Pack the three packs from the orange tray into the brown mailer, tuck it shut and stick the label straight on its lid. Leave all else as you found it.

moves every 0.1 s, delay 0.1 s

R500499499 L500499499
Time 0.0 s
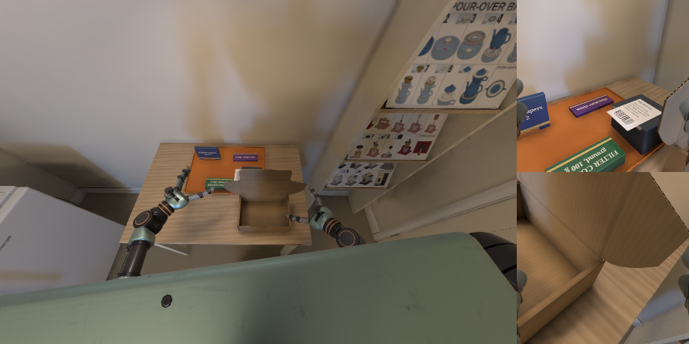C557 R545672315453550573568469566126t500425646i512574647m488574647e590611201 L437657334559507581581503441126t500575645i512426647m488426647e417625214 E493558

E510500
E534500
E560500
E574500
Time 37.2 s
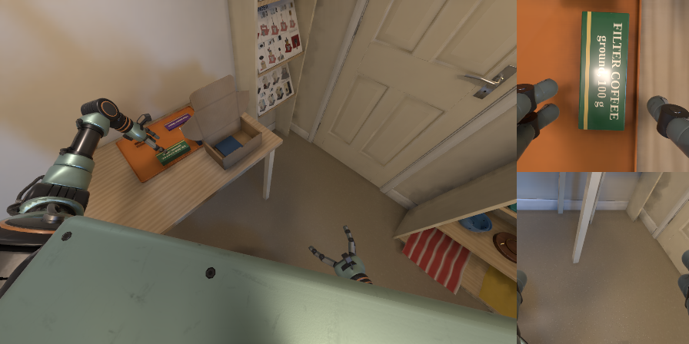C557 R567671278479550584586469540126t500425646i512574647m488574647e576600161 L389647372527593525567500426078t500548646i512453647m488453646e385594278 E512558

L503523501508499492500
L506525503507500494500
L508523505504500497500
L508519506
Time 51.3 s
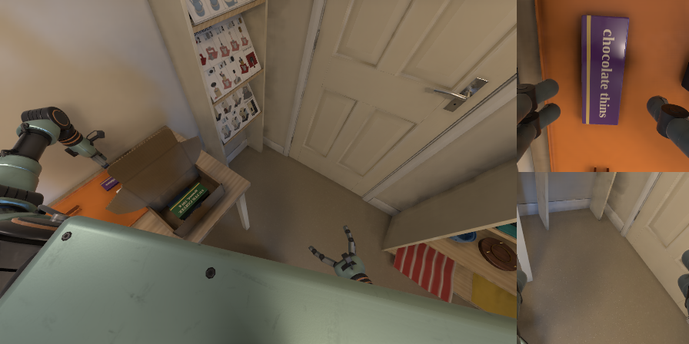C557 R567671277479550584586469540126t500425646i512574647m488574647e576600161 L342647345500600500581500441075t500547646i512455647m488455647e374579272 E512558

L500510497
L499522496
L498528496
L498529497
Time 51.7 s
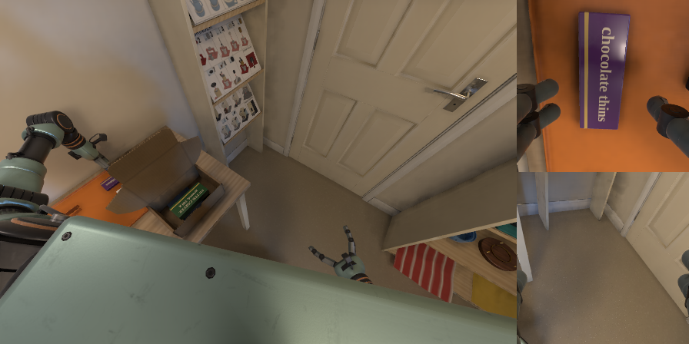C557 R567671278479550584586469540126t500425646i512574647m488574647e577600161 L342653344500600500581500441075t500547646i512455647m488455647e376583274 E512558

L500528498
L501523499
L501516499
L501510500
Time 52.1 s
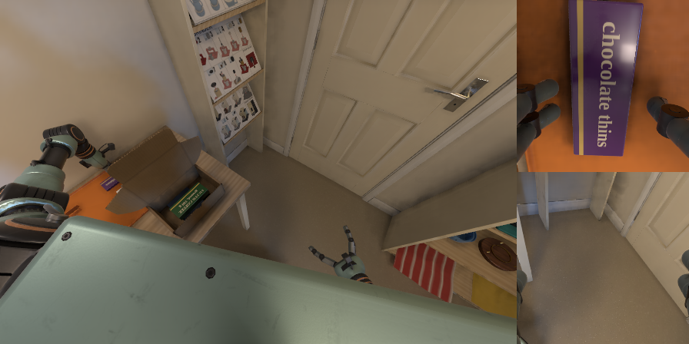C557 R567671278479550584586469540126t500425646i512574647m488574647e577600161 L342665344500600500581500441075t500547646i512455647m488455647e381588277 E512558

L501504500
L501503499i500499500m500499500
hold
Lm500499500
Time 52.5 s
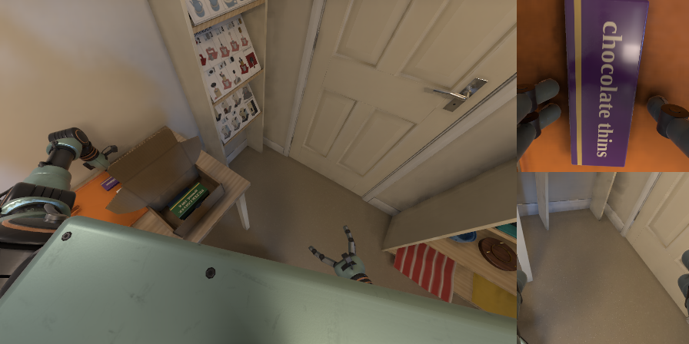C557 R567671278479550584586469540126t500425646i512574647m488574647e576600162 L341666344499600501581501441074t500547645i512456647m488456646e381589278 E512558

Lt500499500
L501500499i500499500
L501497499
Li500499500m500499500
L500497500
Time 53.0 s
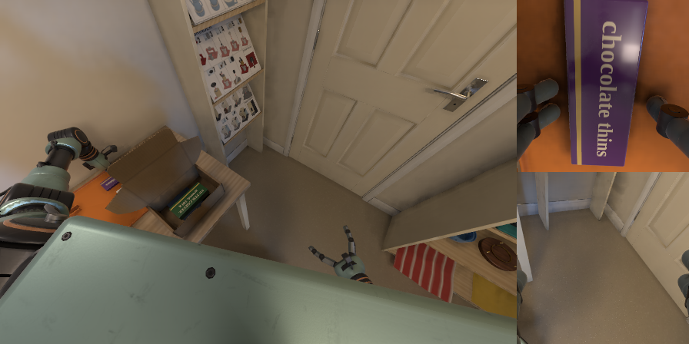C557 R567671278479550584586469540126t500425646i512574647m488574647e577600161 L342666344500600500581500441074t500546646i512455647m488455647e381589276 E512558

hold
hold
Lt500496500i500504500m500504500
Lt500495500i500505500m500505500
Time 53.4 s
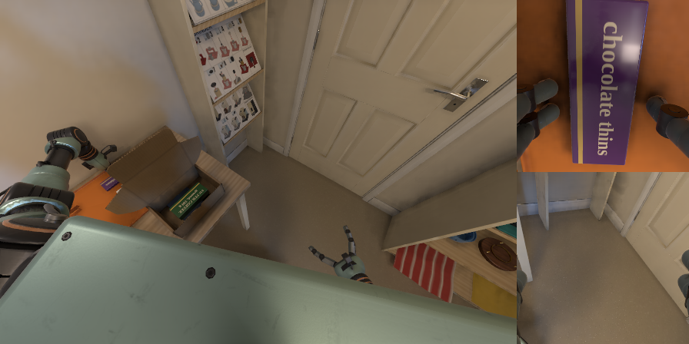C557 R567671278479550584586469540126t500425646i512574647m488574647e577600161 L341666344500600500581500441073t500545646i512455647m488455647e381588277 E512558

Lt500495500i500505500m500505500
Lt500495500i500505500m500505500
Lt500495500i500505500m500505500
Lt500495500i500505500m500505500
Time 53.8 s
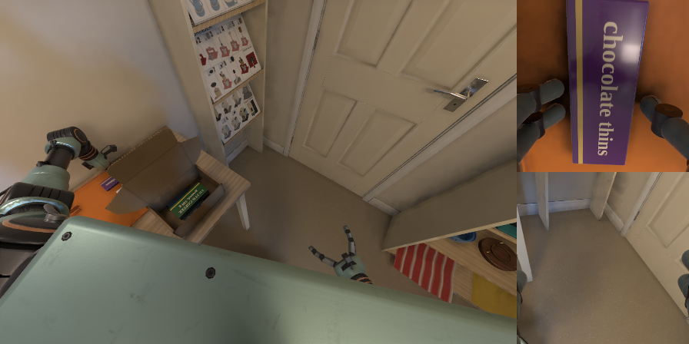C557 R567671278479550584586469540126t500425646i512574647m488574647e577600161 L341666344500600500581500441061t500539646i512461647m488461647e381588277 E512558

Lt500495500i500505500m500505500
Lt500495500i500505500m500505500
Lt500495500i500505500m500505500
Lt500499500i500501500m500501500
Lt500495499i500503499m500503499
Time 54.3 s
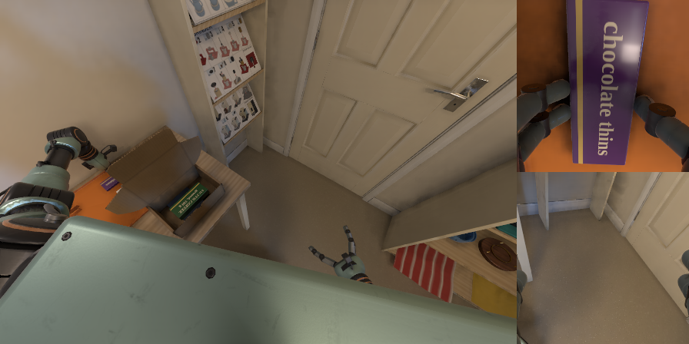C557 R567671278479550584586469540126t500425646i512574647m488574647e577600161 L341666344500600500581500441052t500534645i512466646m488466646e381588277 E512558

Lt500491498i500507499m500507499
L501498499t500488497i500509498m500509498
L501494499m500508499
L502487499i500509499m500509499
L505475501500499499500t500489498
L510465503499499498500
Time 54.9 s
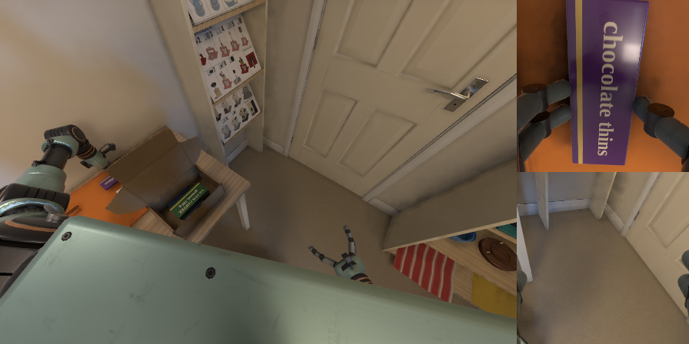C557 R567671278479550584586469540126t500425646i512574647m488574647e577600161 L342660344501600500581500442051t500533645i512466646m488466647e378586275 E512558

L520459505498500497500
L529457506498500496500
L533457505498500496500
L535456504498500496500
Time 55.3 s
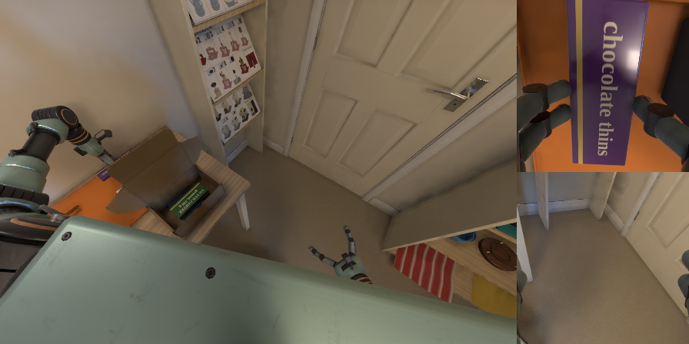C557 R567671278479550584586469540126t500425646i512574647m488574647e577600161 L353643347505600498581494442050t500533645i512466647m488466647e374579272 E512558

L534457503498501497500
L534457502498501498500
L535456501499501498500
L536456500
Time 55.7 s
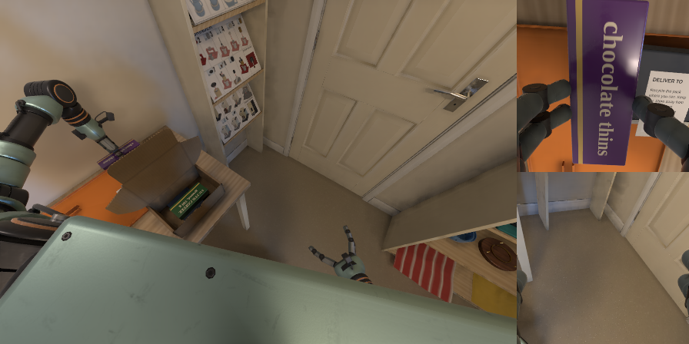C557 R567671278479550584586469540126t500425646i512574647m488574647e577600161 L368625348508600495580491441050t500533645i512466647m488466647e371572272 E512558

L536457498500501498500
L537458497501501498500
L537459495502501498500
L537459493502501498500
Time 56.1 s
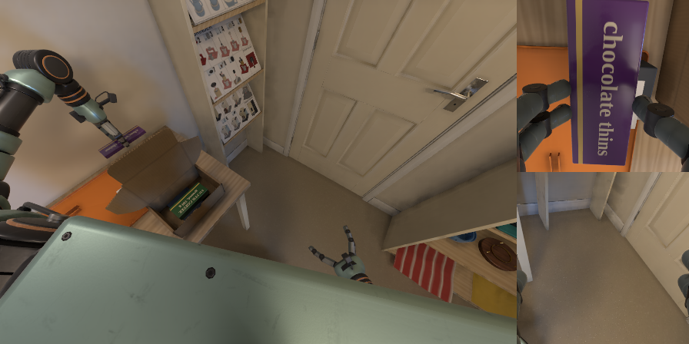C557 R567671278479550584586469540126t500425646i512574647m488574647e577600161 L383607347510599497579490440050t500533645i512466647m488466647e369565272 E512558

L538460491503501499500
L539462489503501499500
L539464486504501499500
L541465484505501499500
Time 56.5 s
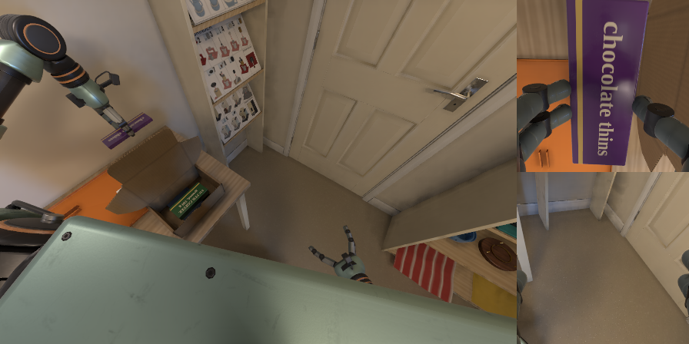C557 R567671278479550584586469540126t500425646i512574647m488574647e576600161 L400591343510599502578493438050t500533645i512466647m488466647e368560272 E512558

L541470480505501499500
L542475476505502499500
L543483472504503500500
L543492469503503500500
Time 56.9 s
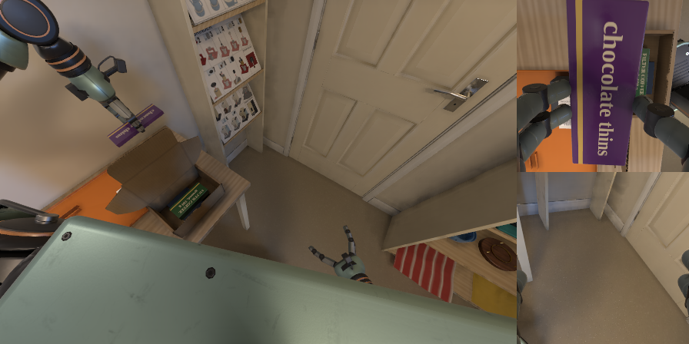C557 R567671278479550584586469540126t500425646i512574647m488574647e576600161 L418580334510599509577498436050t500533645i512466647m488466647e368557273 E512558

L541505468502504500500
L538517468501504501500
L531530471499503501500
L523540478497502501500
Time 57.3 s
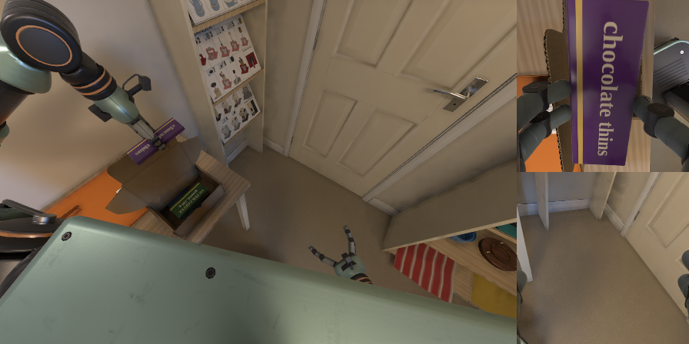C557 R567671278479550584586469540126t500425646i512574647m488574647e576600161 L434587321509599510573501432050t500533645i512466647m488466647e369562274 E512558

L514546483496501501500
L508550487495499501500
L501551491495498502500
L497551494496497502500
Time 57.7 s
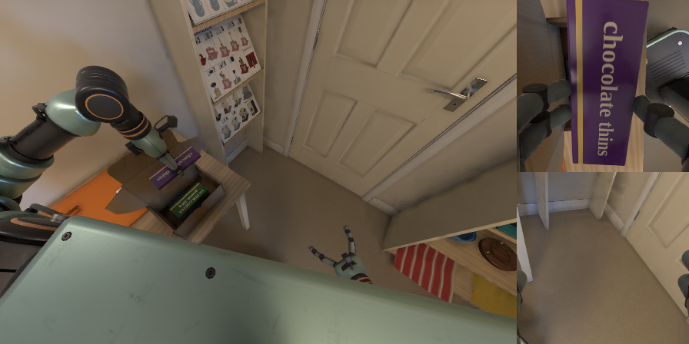C557 R567671278479550584586469540126t500425646i512574647m488574647e576600161 L437609315507600504574498433050t500533645i512466647m488466647e372577271 E512558

L493552497497495502500
L490550498498495503500
L489546497499495503500
L489540496500495503500
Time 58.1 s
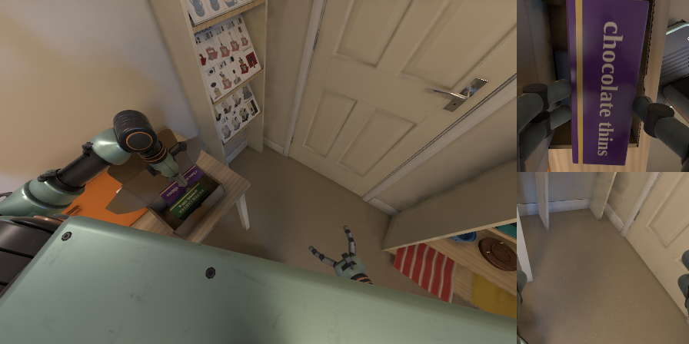C557 R567671278479550584586469540126t500425646i512574647m488574647e576600161 L433631314503600500579498438050t500533645i512466647m488466647e375589261 E512558

L491529496500497503500
L495517497
L497507499501499501500
hold
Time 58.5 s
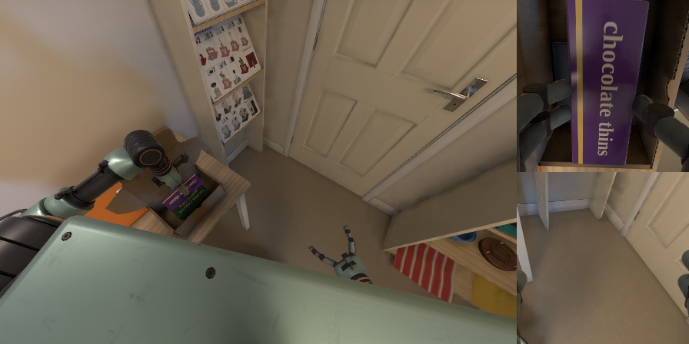C557 R567671278479550584586469540126t500425646i512574647m488574647e576600161 L430640313500600500581500441050t500533645i512466647m488466647e376592256 E512558

L501499499500500500500
L501499499
hold
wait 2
L500499500
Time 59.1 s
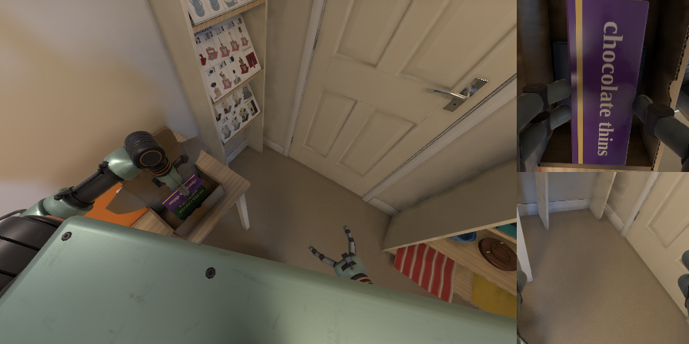C557 R567671278479550584586469540126t500425646i512574647m488574647e576600161 L430640313500600500581500441050t500533645i512466647m488466647e376593256 E512558

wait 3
L500509500
L500519500
L500524499
L500522499
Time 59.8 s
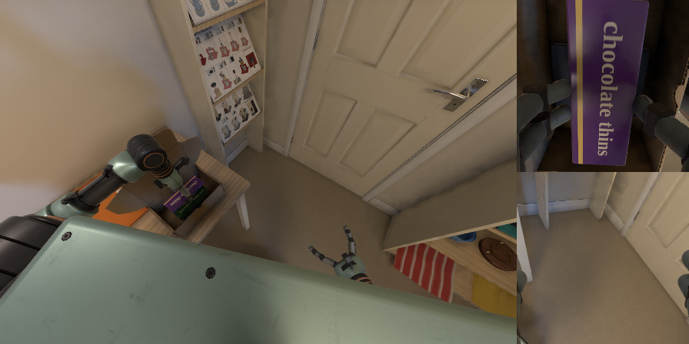C557 R567671278479550584586469540126t500425646i512574647m488574647e576600161 L430646313500600500581500441050t500533645i512466647m488466647e381600252 E512558

L500517499
L500511500
L500508500
L501506500
